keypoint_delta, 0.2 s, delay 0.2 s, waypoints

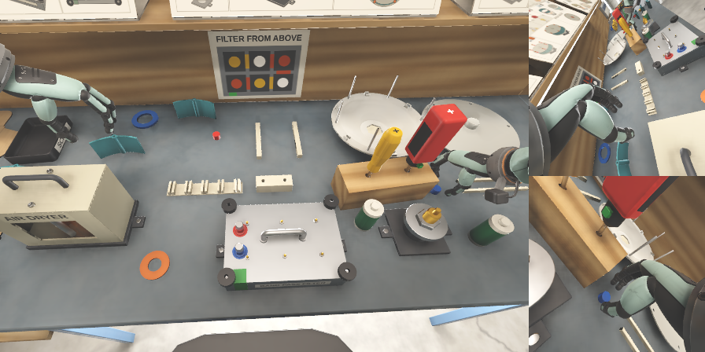R 388 463 321, 0 100 0, -31 0 95, 33, tips 13 16 104, 20 62 105, 6 62 105. L -277 296 304, 0 100 0, -87 0 -49, 40, tips 13 -13 104, 20 -65 105, 5 -66 106. Base. Head -3 46. Camera 1347, 1 81 59, 100 -1 0

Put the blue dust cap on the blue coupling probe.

R500510501499500502501500494t500500500i500500500m500500500 L500500500503500502495500498t500500500i500500500m500500499 B500500500
